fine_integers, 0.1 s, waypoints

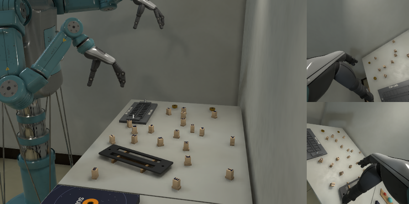R 378 -285 245, 0 0 -100, 100 0 0, 96, tips 15 -12 123, 21 106 124, 4 106 125. L 545 57 411, 0 0 -100, -100 0 0, 96, tips 15 12 123, 21 -106 124, 4 -106 125. Base. Camera 495 -1443 564, 4 95 -32, 100 -5 0
37835,-28521,24482,-22189,-22212,27,9600,1500,-1198,12309,2123,10560,12426,403,10630,12534,54486,5716,41084,22224,-22204,11,9600,1521,1196,12311,2117,-10567,12424,409,-10621,12529,0,0,0

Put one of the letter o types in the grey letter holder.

37838,-28509,24483,-22187,-22213,23,9600,1500,-1198,12309,2123,10560,12426,403,10630,12534,54473,5717,41079,22219,-22206,2,9600,1521,1196,12311,2117,-10567,12424,409,-10621,12529,2824,-1116,-114
